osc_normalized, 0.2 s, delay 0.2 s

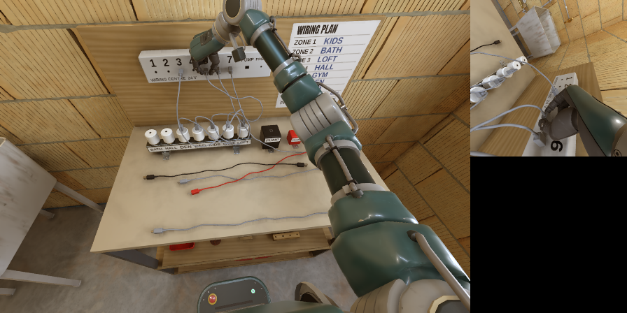R 729 -6 286, 47 0 -89, 1 100 0, 6, tips 19 32 124, 15 61 126, 6 45 62, -10 43 56, -22 41 51. Base. Head -9 52. Camera 130 -13 584, 60 -9 -79, -15 -99 0

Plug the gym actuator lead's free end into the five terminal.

[-0.009, 0.001, 0.000, 0.000, 0.000, 0.000, 0.80, -0.010, -0.008, 0.000, 0.000, 0.000, 0.000, 0.001, -0.009, 0.016, 0.001, -0.008, 0.021, 0.002, -0.013, 0.006, -0.002, 0.000, 0.001, 0.000, 0.000]
